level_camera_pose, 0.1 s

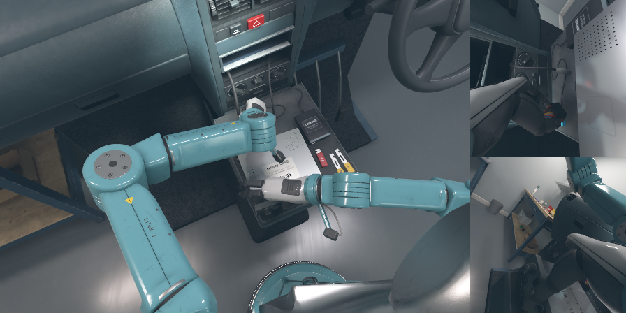R 17 751 192, -36 93 8, -90 -37 22, 96, tips 18 -12 123, 21 101 125, 4 101 125. L -35 748 399, -47 87 13, -34 -5 -94, 15, tips 16 -26 124, 15 -68 125, 6 -44 63. Base. Camera 804, -7 93 37, 100 7 0
R504688298464593508410463522096t500500500i500500500m500500500 L491687350453587513466495406015t500500500i500500500m500500500 B500500500

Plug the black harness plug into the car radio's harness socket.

R503686298463593509410462521087t493511502i500501500 L491687350457588518453495412001t502468488i506530488
